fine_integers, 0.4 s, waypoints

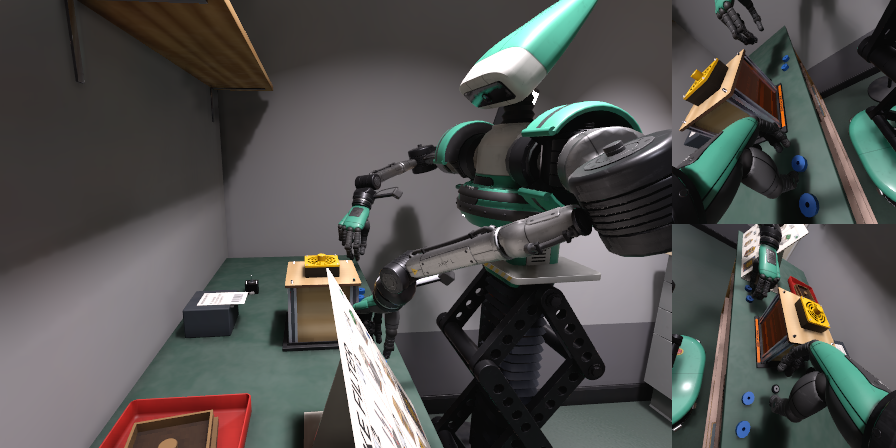R 333 -202 153, -1 -1 -100, 53 85 -2, 37, tips 15 21 124, 24 73 125, 6 73 125, -10 41 66, -22 39 60. L 333 130 56, 0 0 -100, -25 97 0, 37, tips 15 -21 124, 24 -73 125, 6 -73 125, -10 -40 66, -21 -39 60. Base. Camera 479 788 450, -8 -98 -21, -100 8 0
33338,-20210,15293,-8692,-30088,280,3706,1516,2076,12407,2372,7278,12508,611,7287,12503,-1025,4063,6623,-2172,3924,5952,33335,12960,5556,4022,-31127,-34,3745,1516,-2059,12404,2359,-7301,12507,610,-7307,12501,-995,-3994,6605,-2107,-3928,5956,0,0,0

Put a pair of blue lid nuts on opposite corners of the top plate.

32631,-20984,5167,-7821,-30310,260,3689,1528,2125,12409,2370,7283,12506,609,7349,12503,-1036,4074,6537,-2097,3932,5904,33327,12888,5172,4021,-31122,-37,3771,1527,-2038,12405,2356,-7306,12505,607,-7313,12498,-1001,-3985,6606,-2074,-3932,5961,10,-22,1
